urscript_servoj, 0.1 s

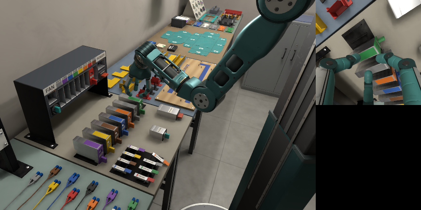R joints 40 16 96 -28 -75 -131, 413 -336 119, 15 -8 -99, -4 100 -9, 36, tips 0 -27 153, 23 13 152, -23 13 152. Torso joints 811. Base. Camera 395 551 684, -8 -81 -58, -100 4 7
servoj([0.6922, 0.2782, 1.6707, -0.4896, -1.3090, -2.2858])
rq_move(193)
set_thumb([0.000, -0.027, 0.153])
set_index([0.023, 0.013, 0.152])
set_middle([-0.023, 0.013, 0.152])
set_torso([0.811])
set_base([0.000, 0.000, 0.0000])

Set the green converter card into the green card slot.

servoj([0.7141, 0.2700, 1.6720, -0.4599, -1.3024, -2.3473])
rq_move(192)
set_thumb([0.000, -0.026, 0.152])
set_base([0.000, 0.000, -0.0005])
